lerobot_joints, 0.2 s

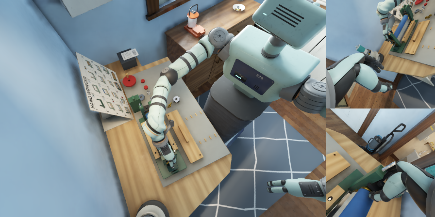R joints 83 28 -46 59 111 -84 -10, 625 -12 146, 1 1 -100, 29 96 1, 41, tips 13 12 104, 19 66 105, 3 66 105. L joints 108 105 -80 113 139 -73 12, 451 313 316, 0 0 -100, -76 65 0, 41, tips 13 -12 105, 18 -66 106, 3 -65 105. Torso joints 215. Base. Camera 698 88 875, -27 -37 -89, -74 67 -6
{"right_j1.pos": 82.5, "right_j2.pos": 27.8, "right_j3.pos": -46.4, "right_j4.pos": 58.6, "right_j5.pos": 110.8, "right_j6.pos": -83.7, "right_j7.pos": -10.0, "right_grip.pos": 51, "right_thumb_x.pos": 12.9, "right_thumb_y.pos": 12.3, "right_thumb_z.pos": 104.3, "right_index_x.pos": 18.7, "right_index_y.pos": 66.2, "right_index_z.pos": 105.3, "right_middle_x.pos": 3.2, "right_middle_y.pos": 66.3, "right_middle_z.pos": 105.0, "left_j1.pos": 108.4, "left_j2.pos": 105.3, "left_j3.pos": -79.6, "left_j4.pos": 113.4, "left_j5.pos": 138.9, "left_j6.pos": -73.5, "left_j7.pos": 12.1, "left_grip.pos": 50, "left_thumb_x.pos": 12.7, "left_thumb_y.pos": -12.4, "left_thumb_z.pos": 104.8, "left_index_x.pos": 17.7, "left_index_y.pos": -65.8, "left_index_z.pos": 105.7, "left_middle_x.pos": 3.2, "left_middle_y.pos": -65.4, "left_middle_z.pos": 105.4, "t1.pos": 215.4, "forward.pos": 0.0, "left.pos": 0.0, "turn_left.pos": 0.0}

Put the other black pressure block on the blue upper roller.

{"right_j1.pos": 82.8, "right_j2.pos": 27.9, "right_j3.pos": -46.3, "right_j4.pos": 58.5, "right_j5.pos": 111.1, "right_j6.pos": -84.0, "right_j7.pos": -9.8, "right_grip.pos": 54, "right_thumb_x.pos": 12.1, "right_thumb_y.pos": 10.5, "right_thumb_z.pos": 104.3, "right_index_x.pos": 17.7, "right_index_y.pos": 65.7, "right_index_z.pos": 105.3, "right_middle_x.pos": 3.2, "right_middle_y.pos": 66.2, "right_middle_z.pos": 104.9, "left_j1.pos": 108.4, "left_j2.pos": 105.3, "left_j3.pos": -79.6, "left_j4.pos": 113.4, "left_j5.pos": 138.8, "left_j6.pos": -73.5, "left_j7.pos": 12.1, "left_grip.pos": 51, "left_thumb_x.pos": 13.1, "left_thumb_y.pos": -12.2, "left_thumb_z.pos": 104.8, "left_index_x.pos": 17.7, "left_index_y.pos": -66.5, "left_index_z.pos": 105.7, "left_middle_x.pos": 3.2, "left_middle_y.pos": -65.3, "left_middle_z.pos": 105.4, "t1.pos": 215.4, "forward.pos": 0.0, "left.pos": 0.0, "turn_left.pos": 0.0}
